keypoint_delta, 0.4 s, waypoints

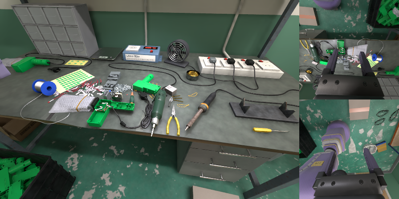R 257 127 65, 0 100 0, 99 0 -14, 68. L -271 99 188, -1 100 -2, -97 0 25, 50. Camera 376, 0 67 74, 100 0 0

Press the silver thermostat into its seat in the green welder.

R500500500500499500500499500 L538537554504498524453497447
